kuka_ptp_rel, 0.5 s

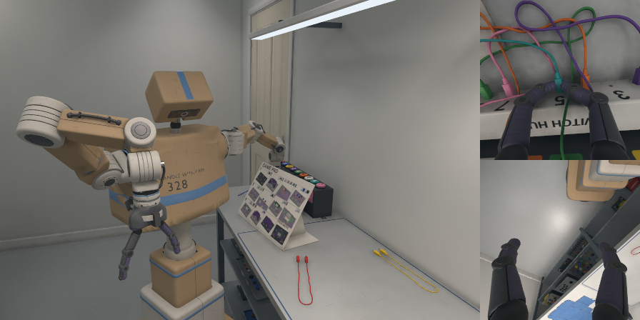R joints 145 41 -131 118 -72 33 68, 337 -322 269, 0 0 -100, 0 100 0, 126, tips 0 -74 146, 0 74 147. L joints 86 120 -124 58 -58 22 -1, -87 726 31, 0 -2 -100, -82 57 -1, 3, tips 0 8 144, 0 -12 145. Torso joints 512. Base. Camera 969 -683 699, -66 71 -25, 73 68 0

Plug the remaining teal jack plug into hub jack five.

R: PTP_REL {A1 0.04, A2 0.13, A3 -0.06, A4 0.04, A5 -0.02, A6 -0.04, A7 -0.10}
L: PTP_REL {A1 -5.37, A2 4.78, A3 8.46, A4 7.80, A5 -2.96, A6 -2.81, A7 1.03}
L: GRIP(18.9)
L: SET_thumb({thumb_x 0.0, thumb_y 44.6, thumb_z 28.2})
L: SET_index({index_x 0.0, index_y -54.8, index_z 43.9})
SET_base({forward 0.1, left 0.3, turn_left -0.03})
